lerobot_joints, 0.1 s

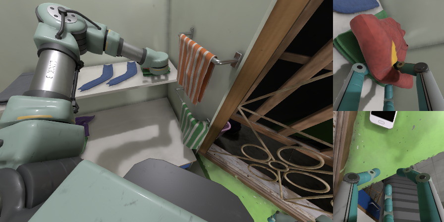R joints 69 83 -124 136 -156 68 70, 202 -377 887, 0 0 -100, -94 34 0, 44, tips 0 -30 146, 26 15 146, -26 15 147. L joints 118 35 -133 104 -164 83 95, 683 317 1227, 80 40 -46, 36 30 88, 12, tips 0 16 141, 11 -6 139, -11 -6 140. Torso joints 506. Base. Head 22 48. Camera 99 29 1539, 62 25 -75, 37 -93 0
{"right_j1.pos": 68.9, "right_j2.pos": 83.4, "right_j3.pos": -123.9, "right_j4.pos": 136.4, "right_j5.pos": -156.0, "right_j6.pos": 67.8, "right_j7.pos": 69.5, "right_grip.pos": 31, "right_thumb_x.pos": 0.0, "right_thumb_y.pos": -30.1, "right_thumb_z.pos": 146.2, "right_index_x.pos": 25.7, "right_index_y.pos": 14.8, "right_index_z.pos": 146.2, "right_middle_x.pos": -26.0, "right_middle_y.pos": 14.6, "right_middle_z.pos": 146.5, "left_j1.pos": 118.5, "left_j2.pos": 35.4, "left_j3.pos": -132.9, "left_j4.pos": 103.5, "left_j5.pos": -164.1, "left_j6.pos": 83.1, "left_j7.pos": 94.9, "left_grip.pos": 8, "left_thumb_x.pos": 0.0, "left_thumb_y.pos": 16.5, "left_thumb_z.pos": 141.4, "left_index_x.pos": 11.0, "left_index_y.pos": -6.4, "left_index_z.pos": 139.4, "left_middle_x.pos": -11.1, "left_middle_y.pos": -6.2, "left_middle_z.pos": 139.8, "t1.pos": 506.2, "forward.pos": 0.0, "left.pos": 0.0, "turn_left.pos": 0.0, "pan.pos": 21.9, "tilt.pos": 48.0}

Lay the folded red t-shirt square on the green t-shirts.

{"right_j1.pos": 68.8, "right_j2.pos": 83.4, "right_j3.pos": -123.9, "right_j4.pos": 136.5, "right_j5.pos": -156.1, "right_j6.pos": 67.8, "right_j7.pos": 69.6, "right_grip.pos": 31, "right_thumb_x.pos": 0.0, "right_thumb_y.pos": -30.4, "right_thumb_z.pos": 146.3, "right_index_x.pos": 26.1, "right_index_y.pos": 14.8, "right_index_z.pos": 146.4, "right_middle_x.pos": -26.3, "right_middle_y.pos": 14.7, "right_middle_z.pos": 146.6, "left_j1.pos": 118.7, "left_j2.pos": 35.5, "left_j3.pos": -132.8, "left_j4.pos": 103.6, "left_j5.pos": -164.0, "left_j6.pos": 83.1, "left_j7.pos": 94.8, "left_grip.pos": 7, "left_thumb_x.pos": 0.0, "left_thumb_y.pos": 16.5, "left_thumb_z.pos": 143.5, "left_index_x.pos": 12.0, "left_index_y.pos": -7.4, "left_index_z.pos": 142.4, "left_middle_x.pos": -12.1, "left_middle_y.pos": -7.2, "left_middle_z.pos": 142.7, "t1.pos": 506.2, "forward.pos": 0.1, "left.pos": 0.0, "turn_left.pos": 0.0, "pan.pos": 21.8, "tilt.pos": 48.0}
